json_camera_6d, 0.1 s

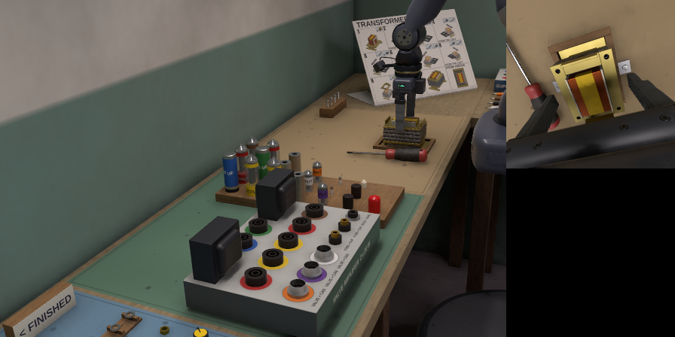R 403 -128 1493, 5 93 37, 46 -35 81, 103. Base. Camera 1329, -7 -93 -37
{"arm": {"position": [0.403, -0.128, 1.493], "rotation": [-0.885, -0.126, 0.447, 0.462, -0.350, 0.815], "gripper": 0.103}, "base": [0.000, 0.000, 0.000]}

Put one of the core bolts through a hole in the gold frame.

{"arm": {"position": [0.403, -0.134, 1.490], "rotation": [-0.885, -0.126, 0.447, 0.462, -0.351, 0.815], "gripper": 0.103}, "base": [0.000, 0.000, 0.000]}
